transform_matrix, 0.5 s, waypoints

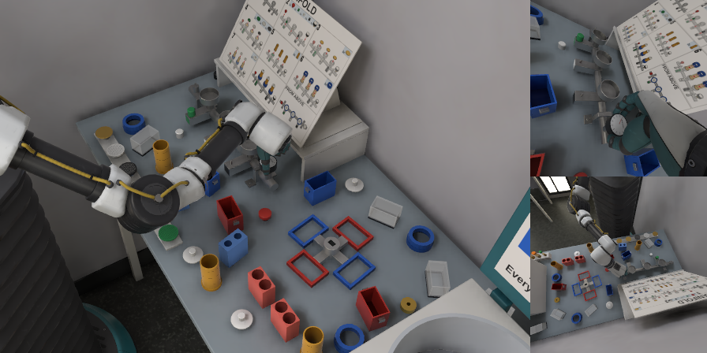R 457 -545 95, -1 0 -100, 96 27 -1, 39, tips 15 20 124, 24 73 125, 6 75 125, -10 40 66, -22 39 59. Base. Camera -515 -887 1186, 63 23 -74, 34 -94 0
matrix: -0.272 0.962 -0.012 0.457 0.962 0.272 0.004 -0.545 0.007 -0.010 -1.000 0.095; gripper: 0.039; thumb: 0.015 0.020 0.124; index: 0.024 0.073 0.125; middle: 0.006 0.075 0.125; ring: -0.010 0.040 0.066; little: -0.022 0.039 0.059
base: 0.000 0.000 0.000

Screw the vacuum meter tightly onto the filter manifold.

matrix: 0.481 0.877 -0.006 0.458 0.877 -0.481 -0.001 -0.546 -0.004 -0.004 -1.000 0.094; gripper: 0.022; thumb: 0.016 0.037 0.120; index: 0.022 0.062 0.123; middle: 0.006 0.063 0.122; ring: -0.010 0.040 0.060; little: -0.021 0.040 0.055
base: 0.000 0.001 0.001
